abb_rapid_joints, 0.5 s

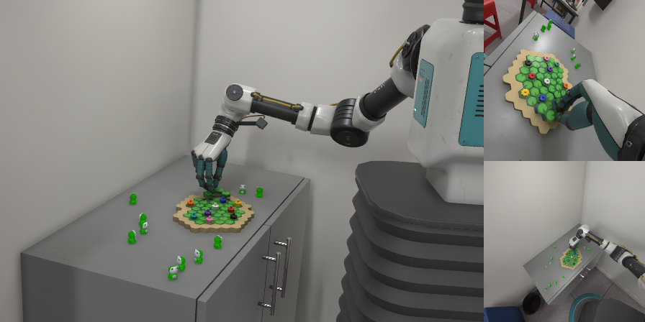R joints 20 46 78 76 -83 -63, 458 -448 47, 0 0 -100, 58 82 0, 9, tips 16 33 125, 24 57 126, 7 57 125, -10 43 56, -22 42 51. Torso joints 367. Base. Camera 390 1076 607, 0 -95 -31, -100 -2 7
MoveAbsJ [19.7,45.8,77.9,76.4,-82.7,-62.9], vmax, fine, tool0;
g_MoveTo 9.1;
Set_thumb [15.9,33.3,124.8];
Set_index [23.8,57.3,126.3];
Set_middle [6.6,57.4,125.4];
Set_ring [-10.4,43.0,56.0];
Set_little [-21.9,41.9,51.2];
Set_torso [367.2];
Set_base [0.0,0.0,0.0];

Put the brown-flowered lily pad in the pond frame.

MoveAbsJ [17.4,46.5,77.7,78.7,-78.2,-60.1], vmax, fine, tool0;
g_MoveTo 0.0;
Set_thumb [17.0,44.3,121.8];
Set_index [21.9,49.1,123.4];
Set_middle [6.6,54.5,124.2];
Set_ring [-10.6,42.6,56.1];
Set_little [-21.3,41.3,51.2];
Set_base [-0.1,-0.1,0.0];
